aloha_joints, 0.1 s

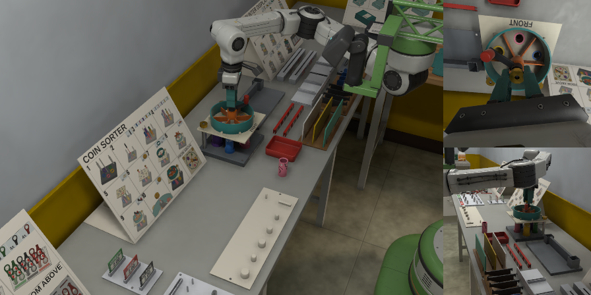R joints 24 98 -86 81 -83 95 -138, 832 175 196, 0 0 -100, -28 96 0, 27. Torso joints 331. Base. Camera 228 1434 1098, 36 -70 -62, -89 -45 -1
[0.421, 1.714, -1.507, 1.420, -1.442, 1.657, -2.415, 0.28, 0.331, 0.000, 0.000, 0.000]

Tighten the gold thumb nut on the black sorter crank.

[0.421, 1.729, -1.527, 1.417, -1.424, 1.642, -1.948, 0.19, 0.331, 0.000, 0.000, 0.000]
